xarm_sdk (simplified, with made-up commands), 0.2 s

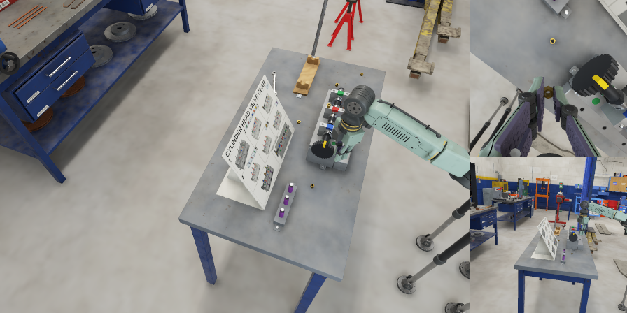R 649 362 192, 0 0 -100, 83 -55 0, 11. Base. Camera 499 1117 1107, 38 -47 -80, -80 -60 -3
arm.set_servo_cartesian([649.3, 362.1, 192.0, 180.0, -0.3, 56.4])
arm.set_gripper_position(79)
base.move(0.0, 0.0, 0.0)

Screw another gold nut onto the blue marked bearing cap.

arm.set_servo_cartesian([672.1, 339.1, 210.7, 180.0, -0.2, 73.1])
arm.set_gripper_position(47)
base.move(0.0, -0.1, 0.0)
